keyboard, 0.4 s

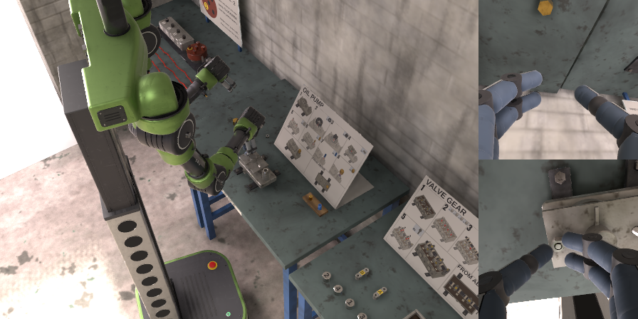R -89 1579 1459, 1 100 -2, 49 -2 -87, 10, tips 0 -14 145, 12 12 146, -12 13 146. L -163 1434 1701, 28 88 38, -69 -8 72, 32, tips 0 25 145, 12 -24 147, -12 -24 147. Base. Camera 2517, -6 75 66, 100 8 0

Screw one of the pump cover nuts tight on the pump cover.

R> a1 f5 s2 q46 z4 thumb 0 -1 1 index 0 1 1 middle 0 1 1
